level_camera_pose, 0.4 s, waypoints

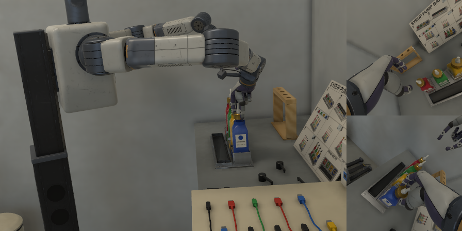R 211 397 1426, 0 100 -1, -19 1 98, 30, tips 14 25 124, 25 70 125, 5 68 124, -10 41 57, -21 41 53. L 216 264 1696, 0 100 0, -100 0 3, 49, tips 16 -15 124, 24 -79 125, 6 -79 126, -10 -41 66, -21 -39 60. Base. Camera 587, -2 26 97, 100 9 0
R553599607500600499481501598030t500500500i500500500m500500500r500500500l500500500 L554566674500600500400500503049t500500500i500500500m500500500r500500500l500500500 B500500500

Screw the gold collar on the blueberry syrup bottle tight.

R552599607500600500529500596015t505527491i497484496m501489496r499501498l500500499 L554566674500600501400500503049m499500500r500500499
